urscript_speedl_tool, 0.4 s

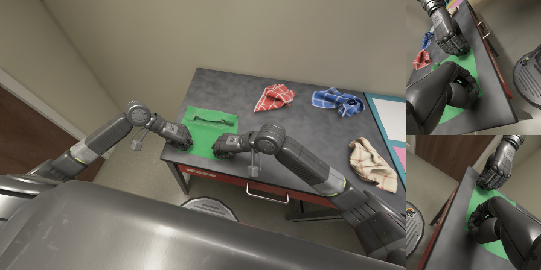R 75 557 240, -4 100 2, -93 -4 37, 0, tips 16 45 120, 21 58 123, 4 60 124, -12 60 121, -28 61 109. L -91 557 278, 5 100 0, -99 5 10, 0, tips 16 -44 120, 20 -58 123, 4 -60 124, -13 -59 122, -28 -61 110. Base. Head 14 58. Camera 1409, 0 85 52, 100 0 0

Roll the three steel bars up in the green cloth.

speedl(in_tool([0.000, 0.010, 0.002, -0.03, 0.00, 0.00]), a=5) # right
rq_move(255) # right
set_thumb([-0.002, 0.006, -0.001]) # right
set_index([-0.001, -0.006, 0.000]) # right
set_middle([0.000, -0.006, -0.001]) # right
set_ring([0.000, -0.004, 0.000]) # right
set_little([0.000, -0.004, 0.000]) # right
speedl(in_tool([0.000, -0.008, 0.000, 0.02, 0.00, 0.00]), a=5) # left
rq_move(255) # left
set_thumb([0.000, -0.008, -0.002]) # left
set_index([0.000, 0.005, 0.002]) # left
set_middle([0.001, 0.006, 0.000]) # left
set_ring([0.000, 0.004, 0.000]) # left
set_little([0.001, 0.005, 0.000]) # left
set_base([0.000, 0.000, 0.000])
set_head([0.00, 0.00])
